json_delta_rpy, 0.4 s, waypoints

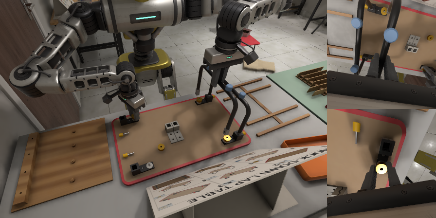R 301 -116 42, 0 0 -100, -88 -47 0, 25. L 396 175 217, 0 0 -100, 6 -100 0, 13. Base. Camera 813 -124 591, -67 17 -72, 27 96 -2

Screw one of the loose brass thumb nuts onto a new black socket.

{"right": {"position": {"x": 0.1, "y": 0.0, "z": -1.0}, "rotation": {"roll": 0.0, "pitch": 0.0, "yaw": -2.1}, "grip": 0.31}, "left": {"position": {"x": 0.1, "y": -0.3, "z": 1.1}, "rotation": {"roll": 0.2, "pitch": -0.2, "yaw": 0.0}, "grip": 0.00}}
